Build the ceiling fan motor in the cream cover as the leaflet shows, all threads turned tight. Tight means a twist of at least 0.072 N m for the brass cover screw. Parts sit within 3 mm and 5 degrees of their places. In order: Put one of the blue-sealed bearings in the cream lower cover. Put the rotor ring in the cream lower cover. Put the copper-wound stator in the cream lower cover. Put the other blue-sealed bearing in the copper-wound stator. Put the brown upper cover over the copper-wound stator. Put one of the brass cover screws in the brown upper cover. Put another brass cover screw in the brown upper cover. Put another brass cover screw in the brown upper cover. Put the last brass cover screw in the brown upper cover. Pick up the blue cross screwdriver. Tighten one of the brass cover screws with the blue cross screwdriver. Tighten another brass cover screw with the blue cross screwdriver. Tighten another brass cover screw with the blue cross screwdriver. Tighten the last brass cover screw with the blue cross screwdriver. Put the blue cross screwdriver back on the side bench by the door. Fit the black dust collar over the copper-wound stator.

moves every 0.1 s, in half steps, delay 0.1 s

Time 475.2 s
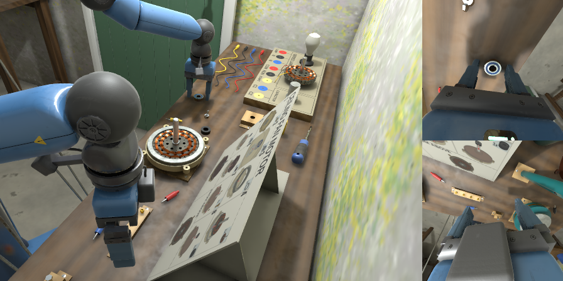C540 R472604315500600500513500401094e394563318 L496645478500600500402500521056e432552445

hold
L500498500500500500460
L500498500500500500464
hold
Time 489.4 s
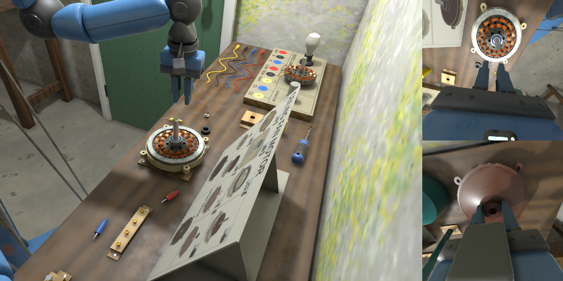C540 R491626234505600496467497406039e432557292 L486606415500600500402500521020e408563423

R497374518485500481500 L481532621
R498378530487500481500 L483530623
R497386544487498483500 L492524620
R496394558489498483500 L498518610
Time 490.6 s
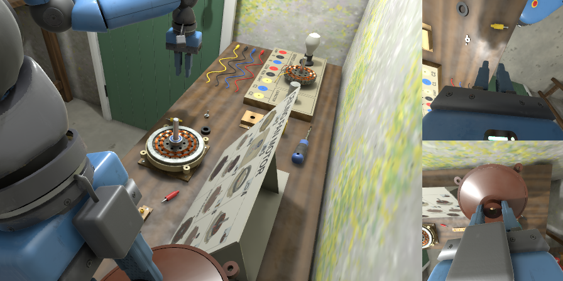C540 R486568278538591484475494403039e407564317 L483614461500600500402500521020e409562431

R481510627514488501500
R479520627516488505500
R477532625517488509500
R475540621515488511500
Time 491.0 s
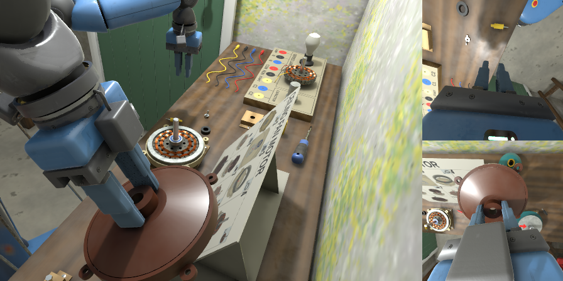C540 R481570306538592496483502401039e395563319 L483614461500600500402500521020e409562431

R474548616513490515500
R472556612511494519500
R472562608508498523500
R471566604504498524500
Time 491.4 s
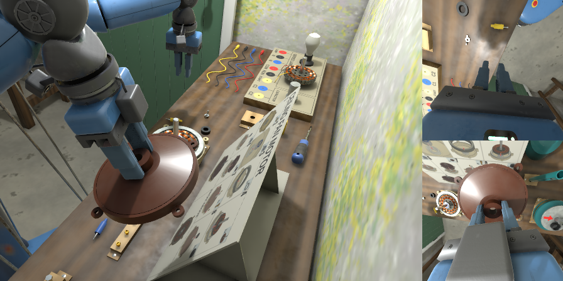C540 R475581331527596507489510401039e390562314 L483614461500600500402500521020e409562431

R471568598498498522500
R474566588494500522500
R479550567495500518500
R485530543497500510500
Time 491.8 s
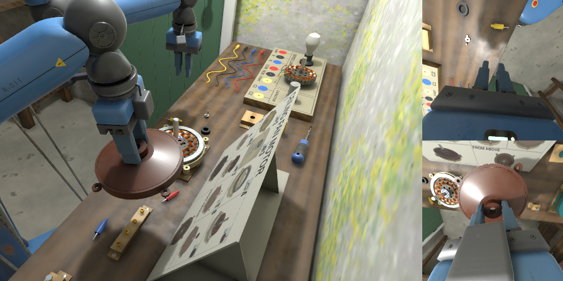C540 R469596352510599506488507401039e397563312 L483614461500600500402500521020e409562431

R492512522500500504500
hold
hold
hold
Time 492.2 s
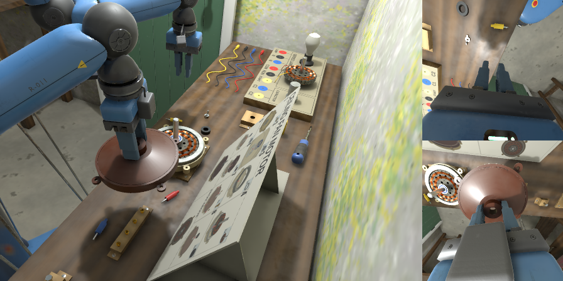C540 R467600358506600504488505401039e400564313 L483614461500600500402500521020e409562431

hold
hold
R500500502
hold
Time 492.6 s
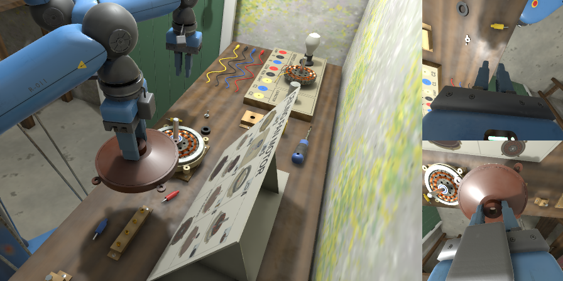C540 R467600358505600504487505401039e400564313 L483614461500600500402500521020e409562431

hold
hold
R503498512500502500500
R508498527500504502500
R517496547498508502500
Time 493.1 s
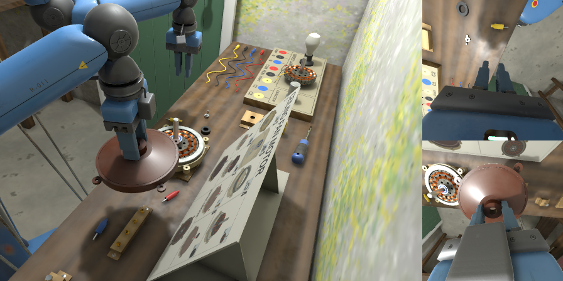C540 R468600359505600504487505401039e401564314 L483614461500600500402500521020e409562431

R523496566498510502500 L500500502
R525496578500512502500
R526496582500514504500
R526496582500514504500
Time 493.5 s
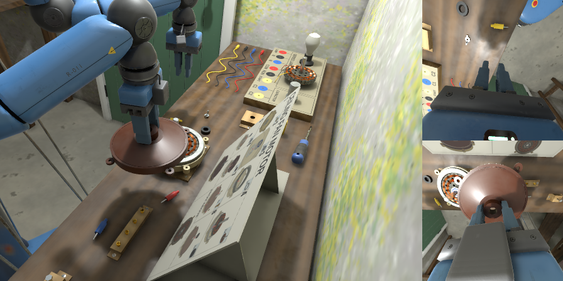C540 R472600372504600502479503402039e411564321 L483614461500600500402500521020e409562431

R526496582500512502500
R526496582500512502500
R526498580500512502500
R523508570500512502500
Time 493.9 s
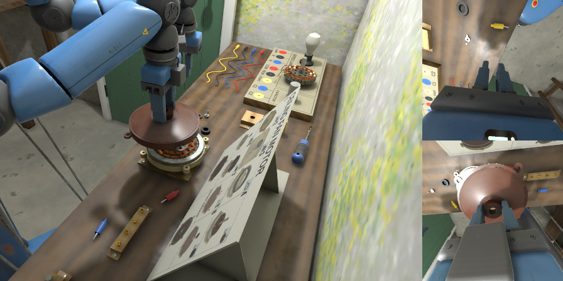C540 R478600391501600501469501405039e423561335 L483614461500600500402500521020e409562431

R518520555500510502500
R510534531
R503542508
R498542498500500500500
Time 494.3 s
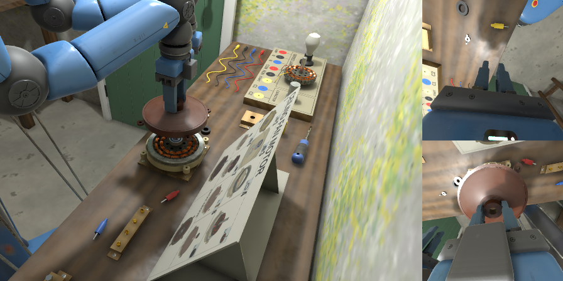C540 R483605403500600500463500407039e430557344 L484614461500600500402500521020e409562431

R498536498
R498528498
R500520500
R500512500
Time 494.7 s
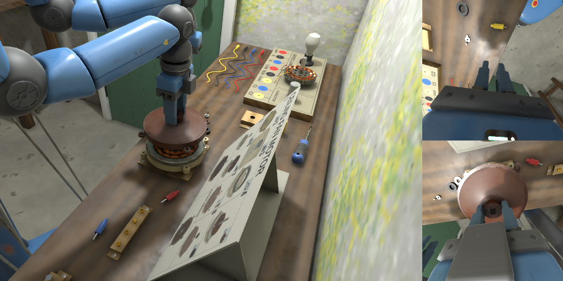C540 R482614403500600500463500407039e429557343 L483614461500600500402500521020e409562431

R500504500
hold
R498498498
hold
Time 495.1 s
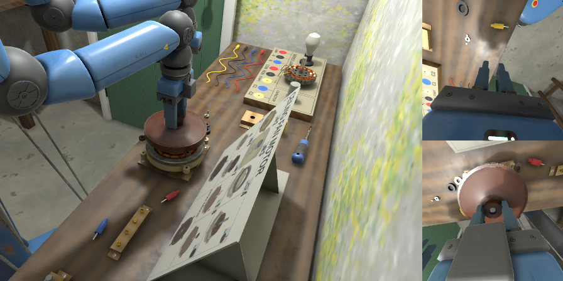C540 R483616403500600500463500407039e429557343 L483614461500600500402500521020e409562431

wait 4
R498496500
hold
hold
R498504498
R498514498
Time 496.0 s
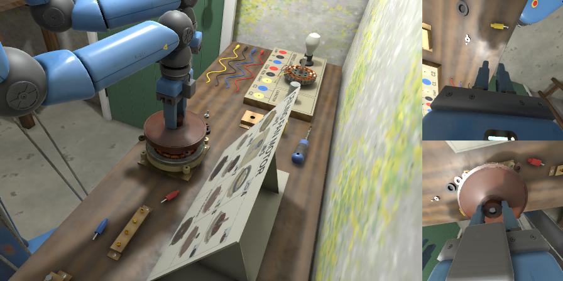C540 R482616403500600500463500407039e429557343 L483614461500600500402500521020e409562431

R498526500
R498536500
R498534500
R498526500
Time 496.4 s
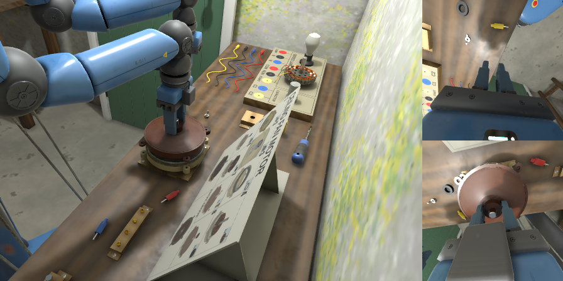C540 R482622403500600500463500407039e429557343 L483614461500600500402500521020e409562431

R498520500
R498516500
R498512498
R498506498
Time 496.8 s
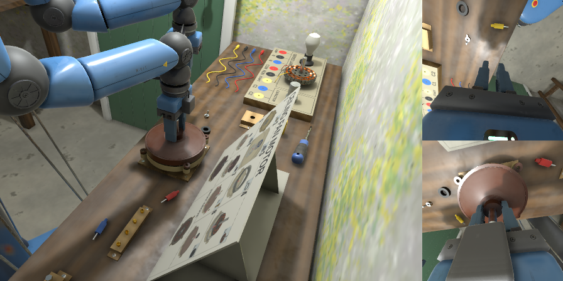C540 R482628403500600500463500407039e430557344 L483614461500600500402500521020e409562431

R498504498
hold
hold
hold
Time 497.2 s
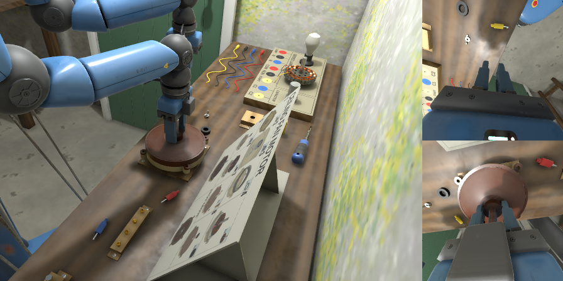C540 R482628403500600500463500407039e430557344 L483614461500600500402500521020e409562431

R498500498
R498500498500500500512
hold
hold
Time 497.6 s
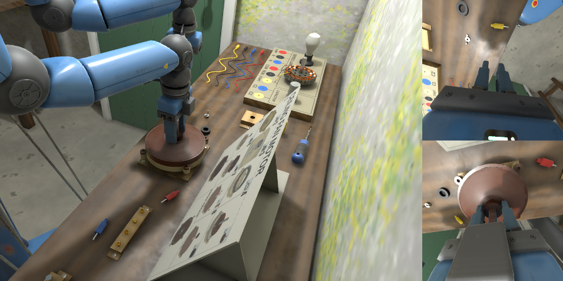C540 R482628403500600500463500407039e430557344 L483614461500600500402500521020e409562431

hold
R498496500
R500486502
R500472502
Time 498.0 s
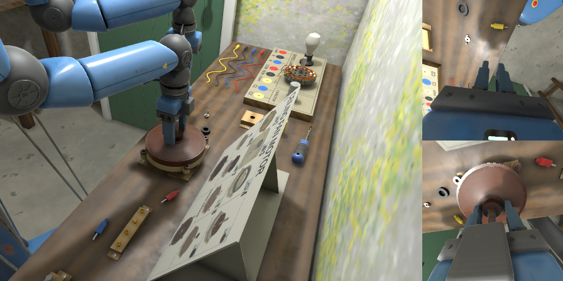C540 R482628403500600500463500407051e430557344 L483614461500600500402500521020e409562431

R500450500
R498432496500500500468
R497420490500502500500
R494424475500504502500
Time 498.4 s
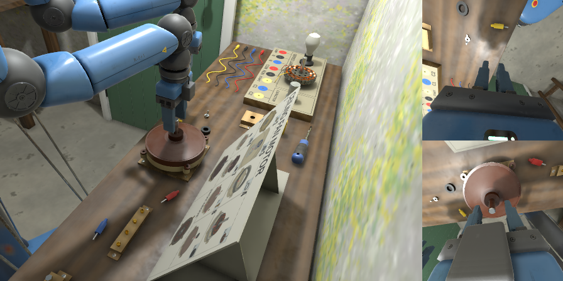C540 R482616402500600500463500407051e429557343 L483614461500600500402500521020e409562431

R484466439500508502500
R475512402500512500500
R472542386498512500500
R472554388498512500500
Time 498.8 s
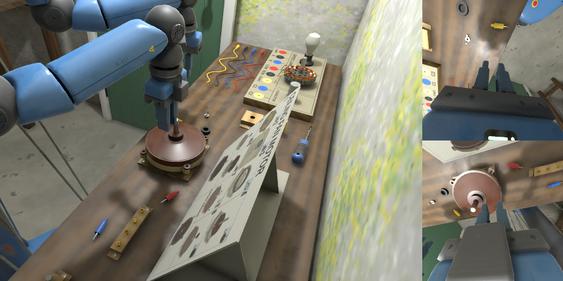C540 R478611387500600501456501410019e423561334 L483614461500600500402500521020e409562431

R471562394500512500500
R473564398500512500500
R475566404498512500500
R476562412498512500500
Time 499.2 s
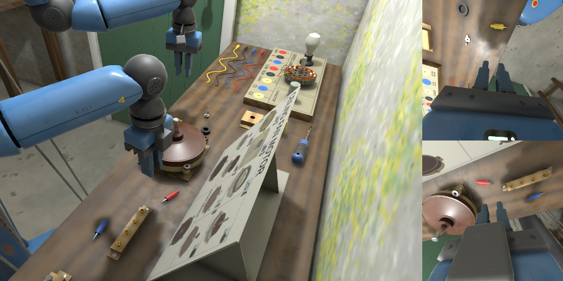C540 R472625364500600501448500414019e408564319 L483614461500600500402500521020e409562431

R483550435498508500500
R491534461500504500500
R495516484500502498500
R498504496
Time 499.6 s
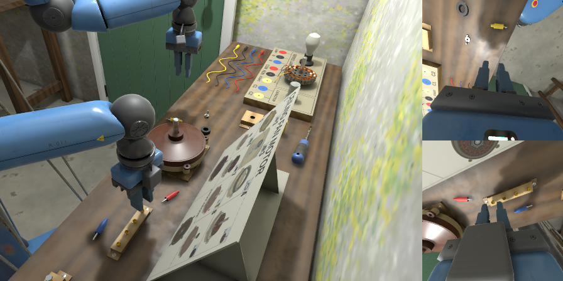C540 R469634351499600501444500417019e400564314 L483614461500600500402500521020e409562431

R500500500
hold
hold
hold
R502516498
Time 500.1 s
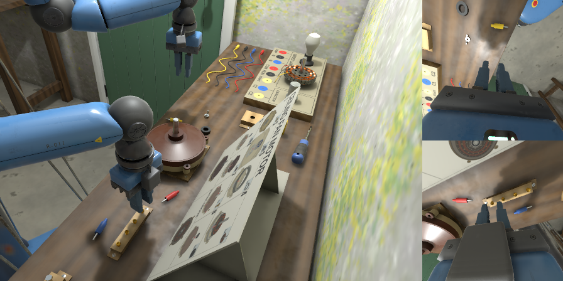C540 R469635351500600500444500417019e399563313 L483614461500600500402500521020e409562431

R506534498500502502500
R506536500
R504528500 L500500500
R502516500
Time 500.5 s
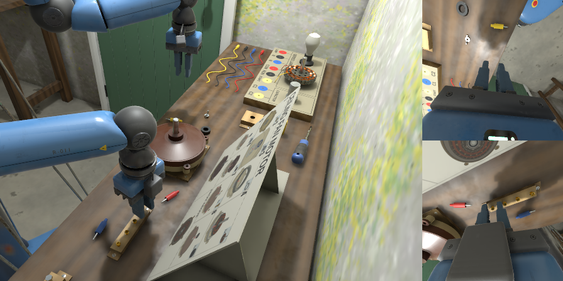C540 R470640351499600500443500418019e401564315 L483614461500600500402500521020e409562431

hold
hold
R498500500500500500480
hold
hold
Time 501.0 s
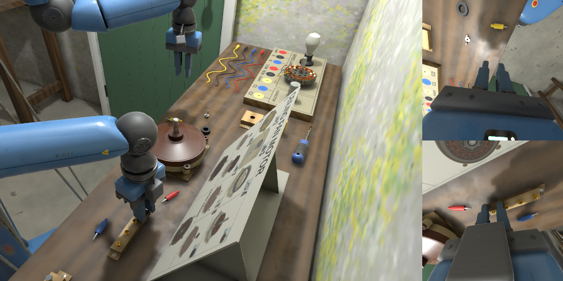C540 R470643351499600500443500418019e402564315 L483614461500600500402500521020e409562431

hold
hold
hold
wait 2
R500488500
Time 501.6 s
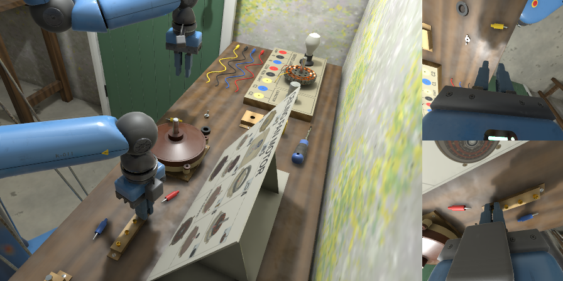C540 R470643351499600500443500418008e402564315 L483614461500600500402500521020e409562431

R500474500
R498446500
R496416498
R494396498
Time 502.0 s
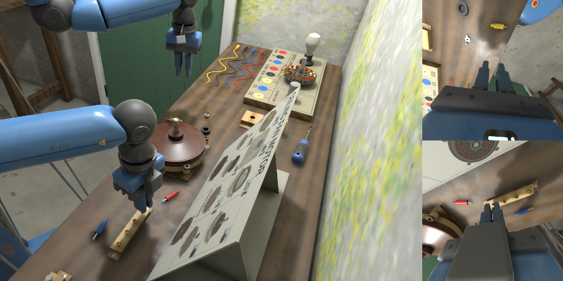C540 R470634351500600500443500418008e400564314 L483614461500600500402500521020e409562431

R490394497
R490416497
R494446498
R498474500
